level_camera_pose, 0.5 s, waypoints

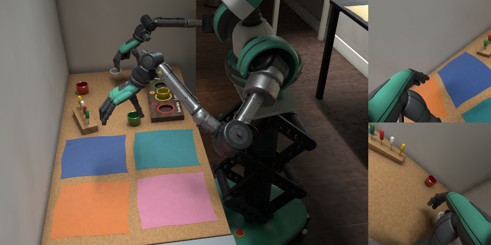R -266 864 1742, 0 100 -1, -98 0 -18, 79, tips 16 0 124, 24 93 126, 6 94 126, -10 40 66, -21 39 60. L -207 736 1131, 0 100 0, 99 0 14, 96, tips 15 12 123, 21 -106 124, 4 -106 125, -12 -107 122, -28 -104 102. Base. Camera 1763, -1 56 83, 100 1 0
R434716685500600499402500482079t500500500i500500500m500500500r500500500l500500500 L448684533500600500599500514096t500500500i500500500m500500500r500500500l500500500 B500500500

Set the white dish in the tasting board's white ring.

R416720703500600500402500521079l501500500
